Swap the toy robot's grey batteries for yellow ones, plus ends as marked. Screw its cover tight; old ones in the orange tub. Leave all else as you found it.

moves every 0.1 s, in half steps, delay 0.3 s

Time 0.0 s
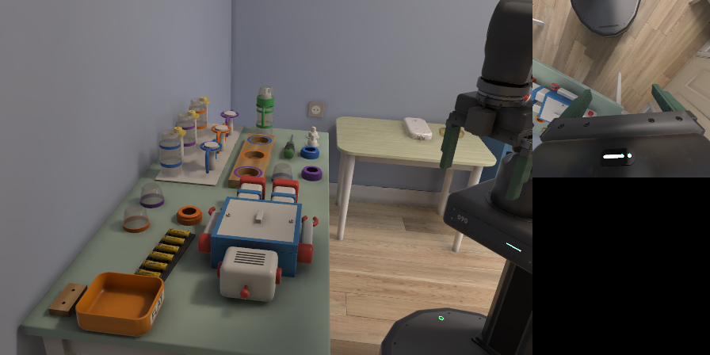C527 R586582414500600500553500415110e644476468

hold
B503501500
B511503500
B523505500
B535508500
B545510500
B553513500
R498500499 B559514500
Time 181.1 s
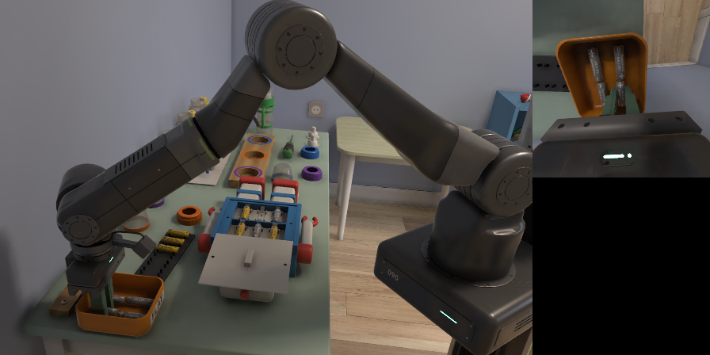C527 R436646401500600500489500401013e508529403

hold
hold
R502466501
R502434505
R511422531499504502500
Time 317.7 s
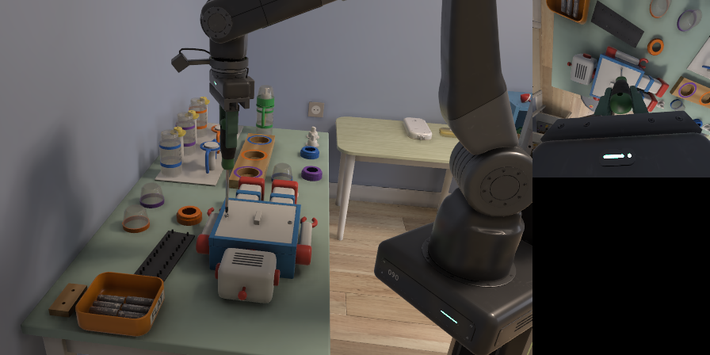C527 R484587456500600500451500587031e561482431

R501498498500382500500
R501498498500382500500
R501498498500382500500
R503498499500382500500
R501498498500382500500
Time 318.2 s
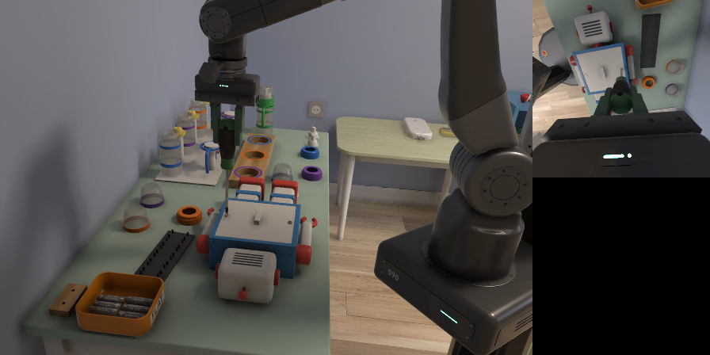C527 R484587456500600500400500498031e560482431

R501498498500382500500
R501500498500382500500
R501500498500382500500
R501498498500382500500
R502498496500382500500
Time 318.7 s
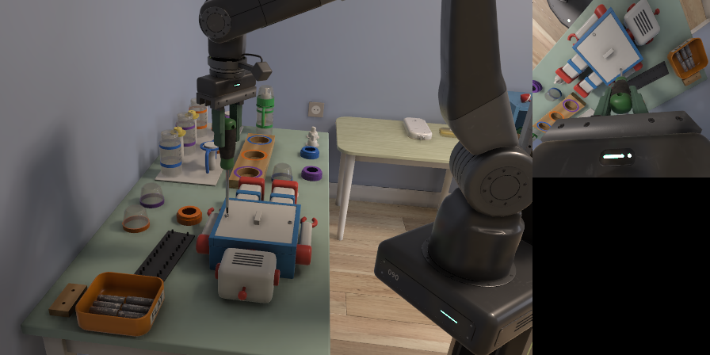C527 R484587456500600500455500411031e560482431

R504498497500382500500
R503498499500382500500
R503498499499382502500
R503498499499382502500
R503498499502382501500
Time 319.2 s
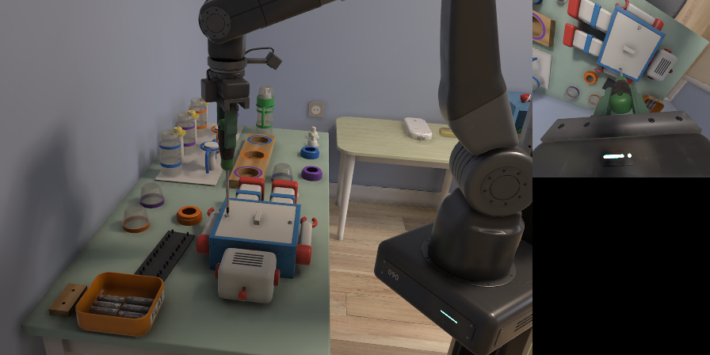C527 R484587455500600500558500418031e560482431

R501498498502382501500
R501498498500390500500
R503498499500430500500
R503498499500472500500
R503498499
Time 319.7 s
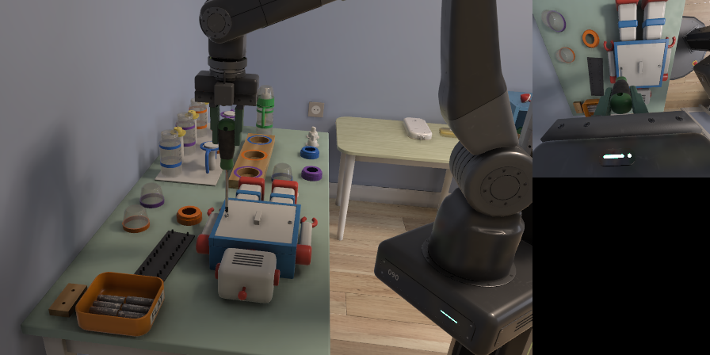C527 R484587455500600500599500511031e560482431

hold
R503500499
R503506499
R503514499500508500500
R500514500500548500500
R500510500500592500500
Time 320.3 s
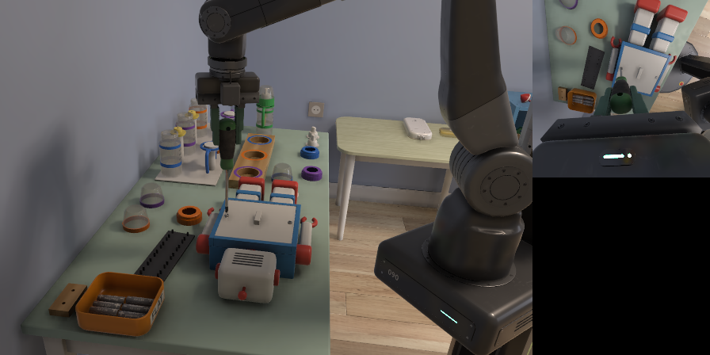C527 R484587455500600500597500523031e560482431

R500508500500614500500
R500508500500620500500
R500510500500620500500
R500510500500620500500
R501510503500620500500
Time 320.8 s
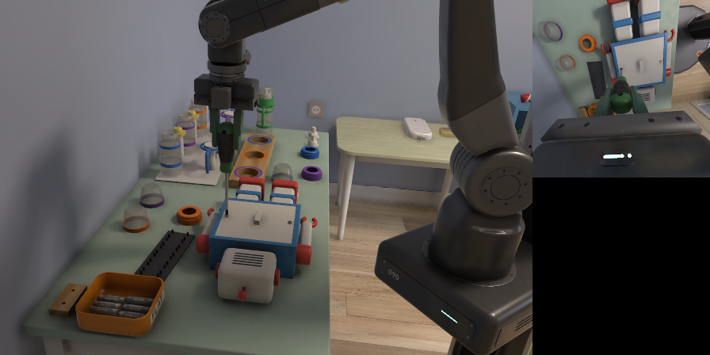C527 R484589456500600500591500459031e559483431

R501510503500618500500
R502510501500618500500
R502510501500614500500
R504510502500588500500
R502510501500560500500
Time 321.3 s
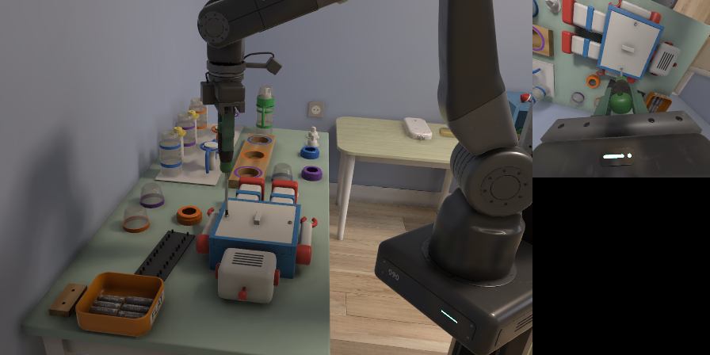C527 R483589456500600500506500400031e559483431

R503510499500544500500
R503510499500540500500
R503510499500540500500
R503510499500546500500
R504510500500572500500
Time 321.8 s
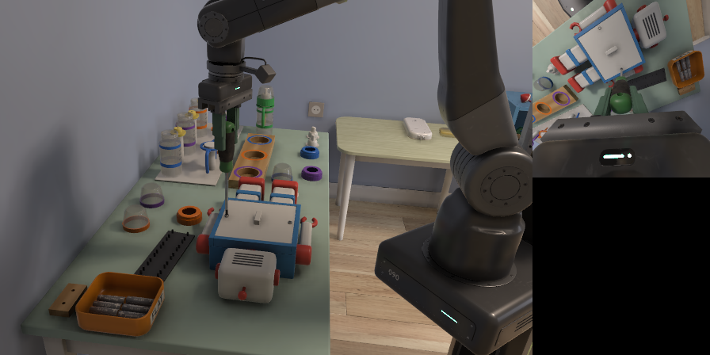C527 R484589457500600500444500417031e559483431

R504510500500596500500
R504510500500584500500
R503510499500558500500
R503510499500544500500
R503510499500540500500
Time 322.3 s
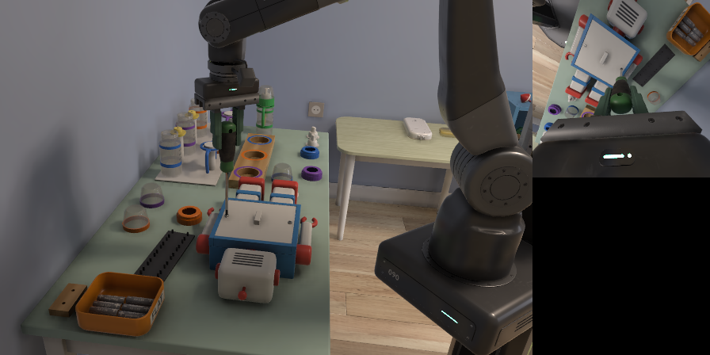C527 R484589457500600500406500465031e559483431

R503510499500540500500
R504510497500546500500
R504510497500572500500
R504510497500600500500
R504510497500616500500
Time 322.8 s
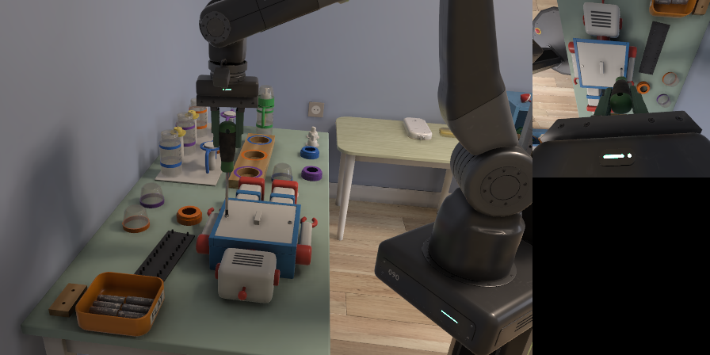C527 R484589457500600500400500504031e559483431

R504510497500620500500
R503510495500620500500
R502510496500612500500
R502510496500572500500
hold
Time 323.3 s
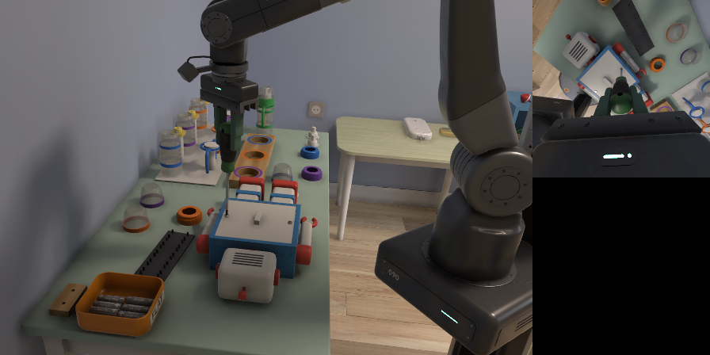C527 R485589456500600500445500583031e560483431

hold
hold
R501498498500496500500
R501486498500484500500
R501484498498448499500
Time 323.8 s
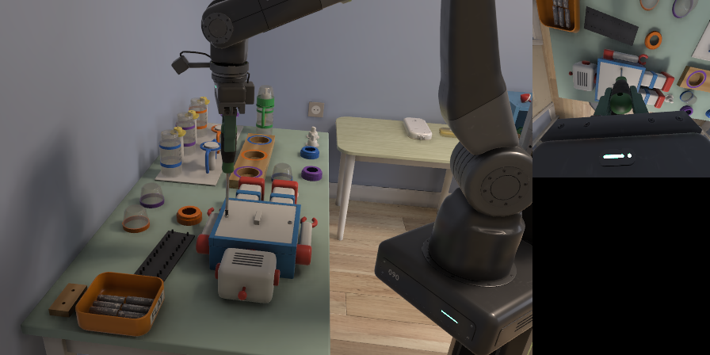C527 R485589456500600500484500599031e560483431

R503490499500414500500
R503498499500394500500
R501498498500386500500
R501498498500384500500
R501500498500382500500
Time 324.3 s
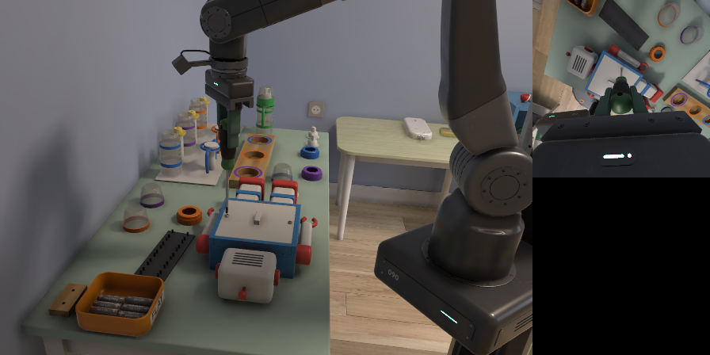C527 R485587456500600500434500575031e561482431

R501500498500382500500
R501498498500382500500
R501498498500382500500
R501498498500382500500
R501498498500382500500
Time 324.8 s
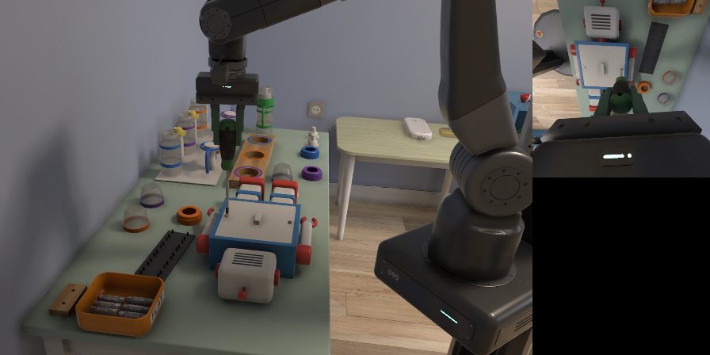C527 R484587456500600500403500477031e560482431

R501498498500382500500
R501498498500382500500
R501498498500382500500
R503500499500382500500
R503500499500382500500
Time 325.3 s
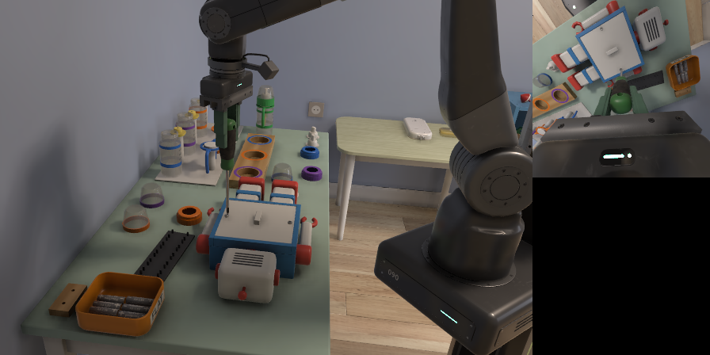C527 R484587456500600500475500403031e560482431

R503498499500382500500
R501498498500382500500
R501498498500382500500
R503498499500380500500
R503498499499380502500
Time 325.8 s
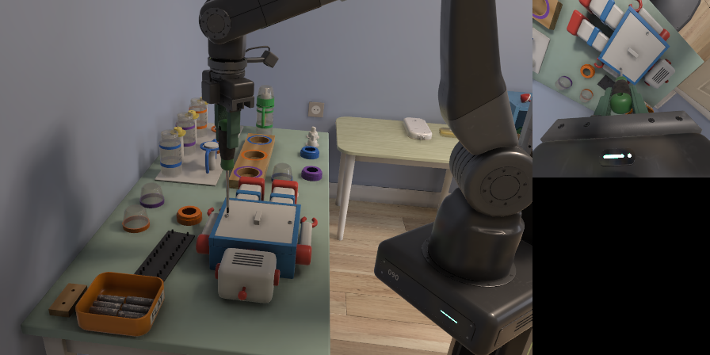C527 R484587456500600500574500433031e560482431

R504498497499390502500
R503498499500430500500
hold
hold
hold
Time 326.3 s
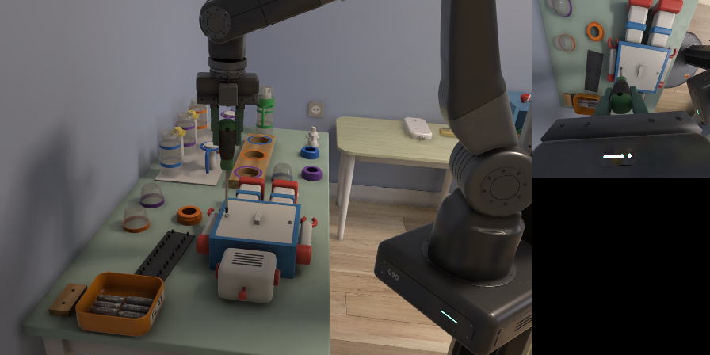C527 R484587455500600500598500521031e560482431

R501506498
R502512496502508501500
R501514498502548501500
R501510498499590502500
R500508500499612502500
R498508499500618500500
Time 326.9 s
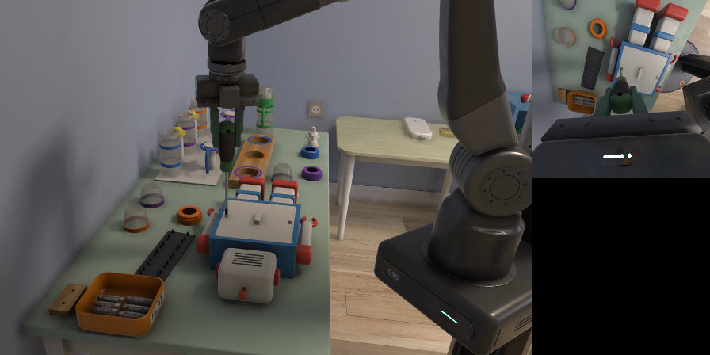C527 R484589455500600500599500516031e559483431

R500508500500620500500
R499508502500620500500
R501508503500620500500
R501508503500620500500
R504508502500618500500
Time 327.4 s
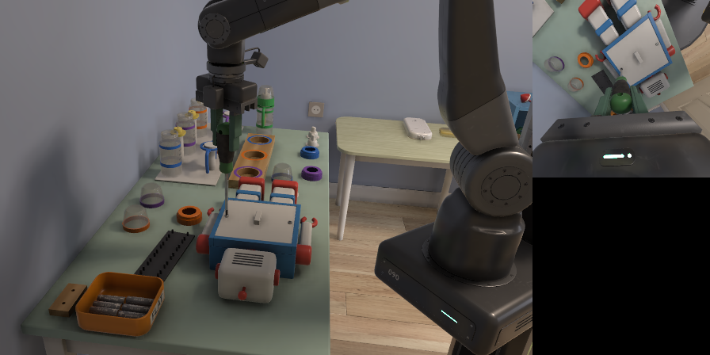C527 R483589456500600501565501424031e559483431

R504508502500618500500
R504508500500620500500
R504508500500620500500
R504508500500620500500
R504508500500620500500
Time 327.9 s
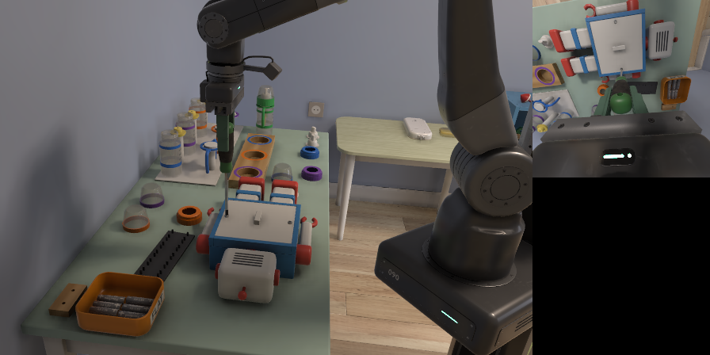C527 R483589456500600500463500407031e559483431

R505508498500620500500
R505508498500618500500
R505508498498618499500
R505510498497620501500
R506510497500620500500
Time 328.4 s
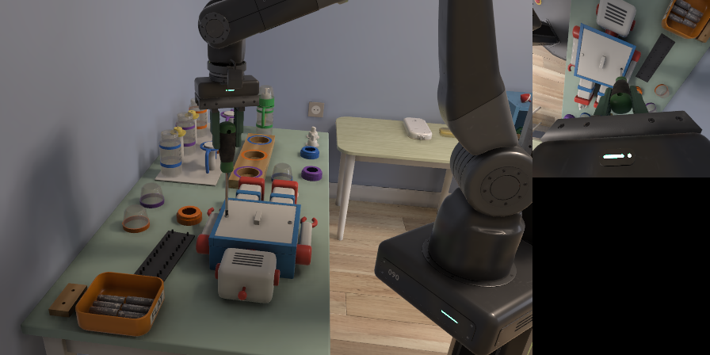C527 R484589457500600500401500490031e559483431

R505510496500620500500
R503510495498620499500
R503510495498612499500
R502510496498570499500
R502510496498526499500
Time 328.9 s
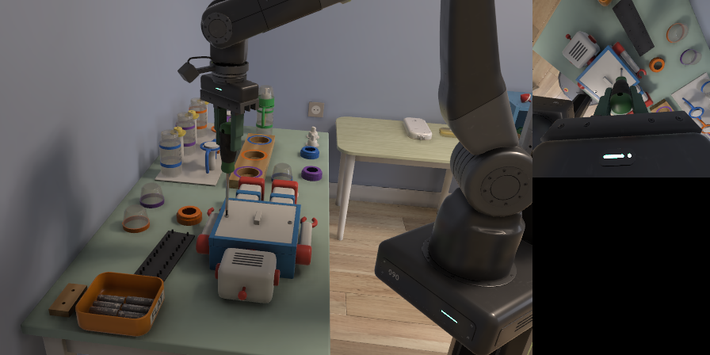C527 R485589456500600500444500583031e560483431

R501510498498506499500
hold
hold
R504496497500494500500
R504486497500482500500
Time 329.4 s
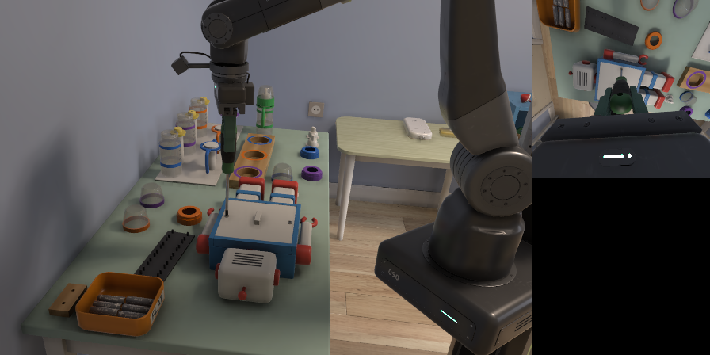C527 R485589456500600500484500599031e560483431

R502484496498450499500
R501492498497416501500
R501498498499394502500
R503498499502386501500
R501498498500382500500
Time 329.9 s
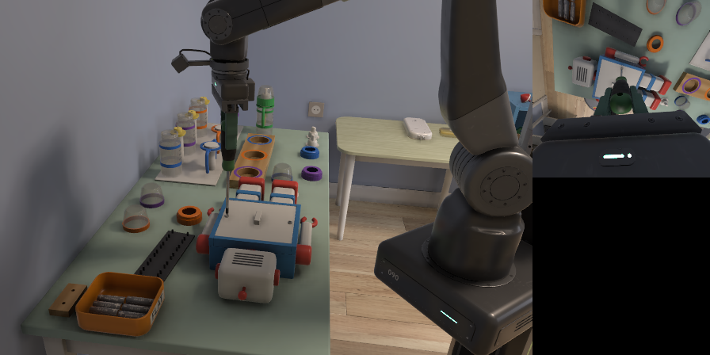C527 R485587456500600499459501591031e561482431

R501498498500382500500
R501498498500382500500
R503498499500382500500
R501498498500382500500
R501498498500382500500
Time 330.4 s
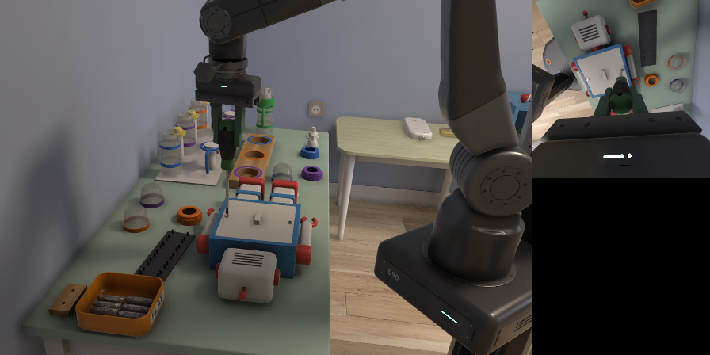C527 R484588456500600500400500509031e561482431

R501498498500382500500
R501500498500382500500
R501500498500382500500
R501498498500382500500
R501498498500382500500
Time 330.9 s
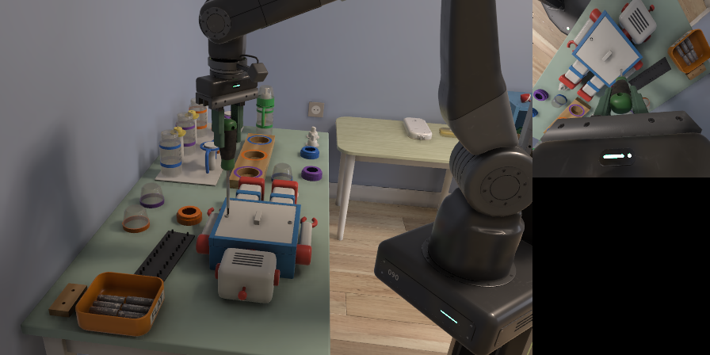C527 R484587456501600500446500416031e560482431

R503498499500380500500
R503498499500380500500
R503498499499382502500
R501498498499382502500
R503498499502382501500
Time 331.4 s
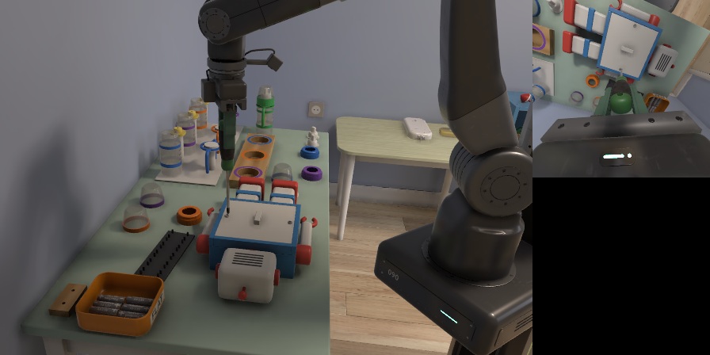C527 R484588455501600500549500413031e560482431

R501498498502382501500
R501498498500390500500
R503498499500430500500
R503498499500474500500
hold
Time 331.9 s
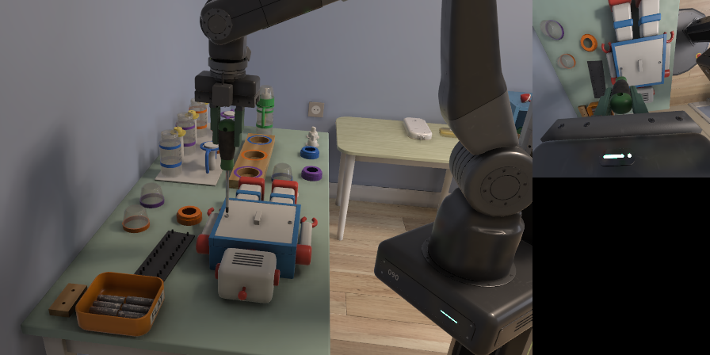C527 R484587455500600500600500502031e560482431

hold
R503508499
R503514499500508500500
R502514501500548500500
R500510500499592502500
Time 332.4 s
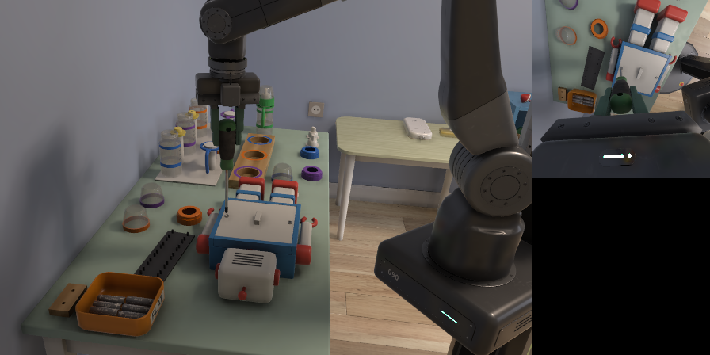C527 R484588455500600500597500523031e560482431

R500508500499614502500
R498510499500612500500
R498510499498586499500
R500510500500558500500
R502510501499544502500
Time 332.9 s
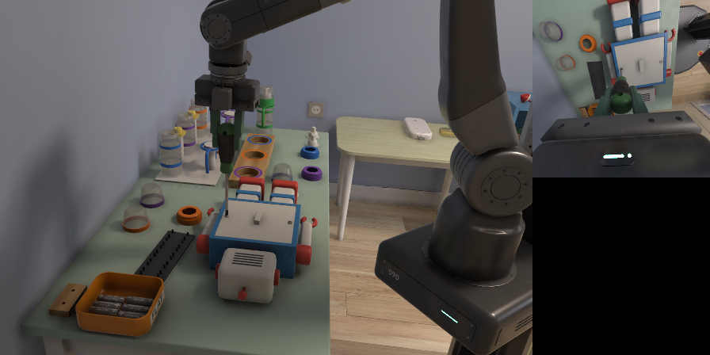C527 R484589456499600500591501459031e559483431

R502510501500542500500
R500510500500540500500
R500510500500544500500
R502510501500572500500
R502510501500602500500
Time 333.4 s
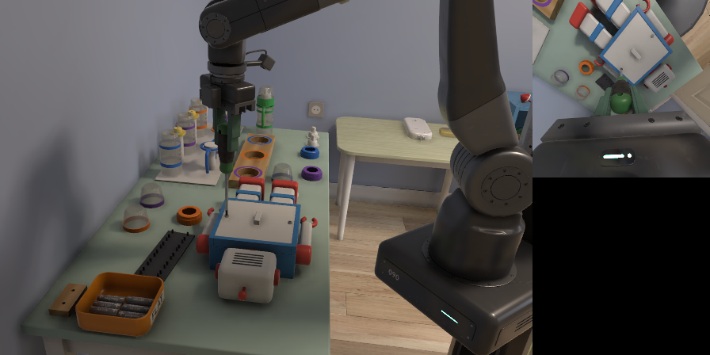C527 R483589456500600500560500420031e559483431

R504510502500616500500
R504510502500620500500
R504510502500620500500
R504510502500614500500
R504510500500588500500
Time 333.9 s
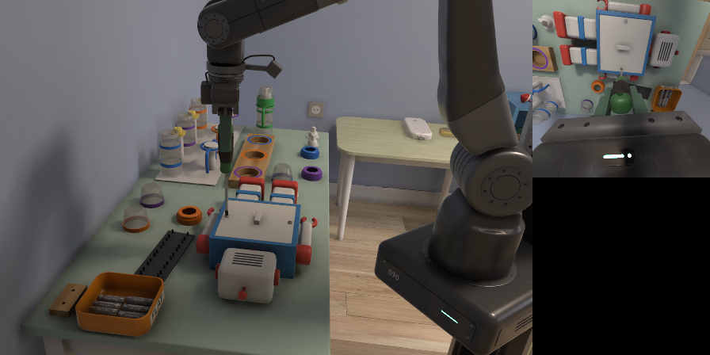C527 R483589456500600500484500401031e559483431

R504510500500558500500
R503510499500544500500
R503510499500540500500
R503510499500540500500
R503510499500546500500
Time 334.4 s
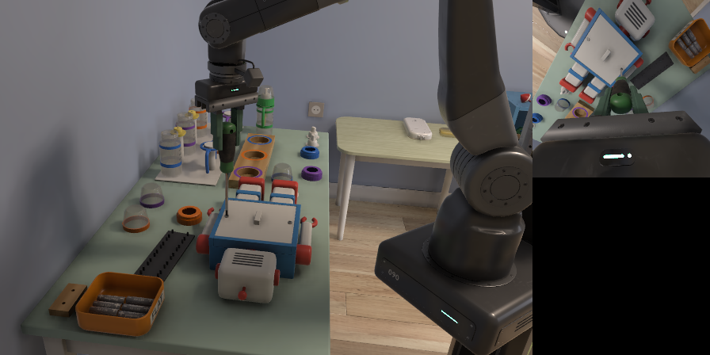C527 R484589457500600500419500442031e559483431

R504510500500572500500
R505510498500602500500
R505510498500616500500
R504510497500618500500
R504510497500620500500
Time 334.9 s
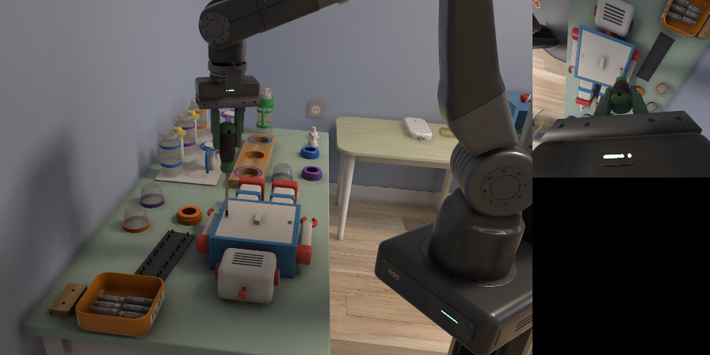C527 R484589457500600500401500490031e559483431

R504510497500616500500
R504510497500588500500
R504510497500558500500
R502510496500544500500
R501510498498540499500
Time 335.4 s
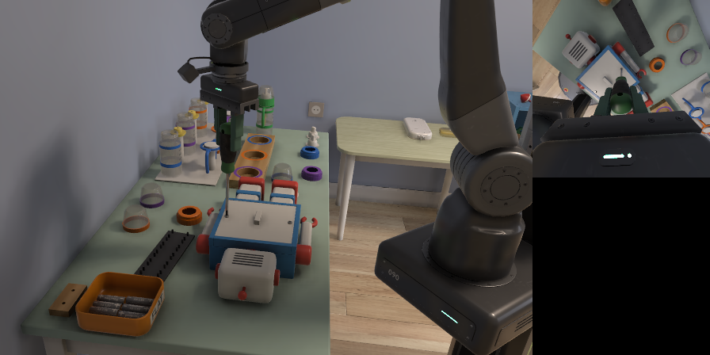C527 R485590456500600500441500581031e560483431

R501510498498540499500
R502510496498538499500
R504510497500524500500
hold
hold
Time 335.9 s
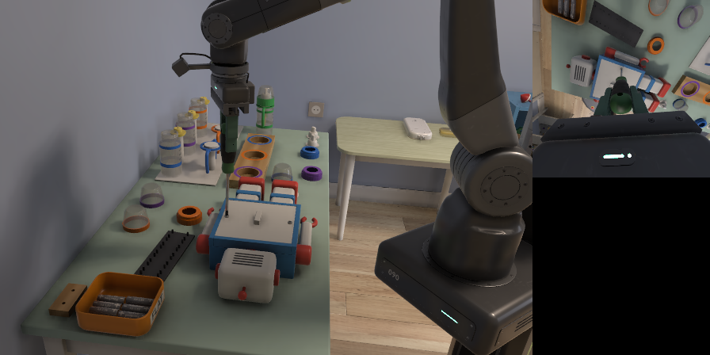C527 R485590456500600500477500597031e560483431

hold
R501498498498494499500
R501488498498482499500
R501484498500450500500
R501490498500416500500
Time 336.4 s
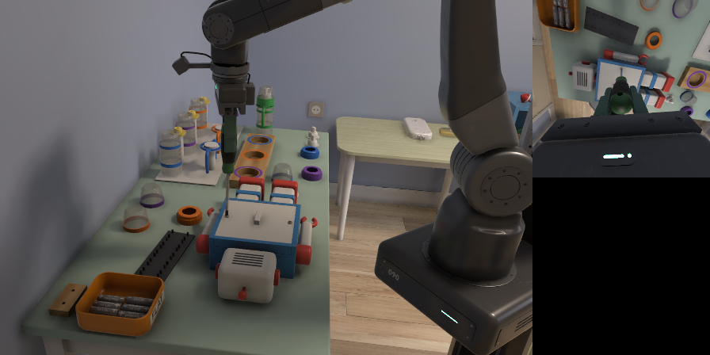C527 R485590456500600500483500599031e560483431

R501496498500394500500
R501500498500386500500
R503498499500382500500
R503498499500382500500
R501498498500382500500
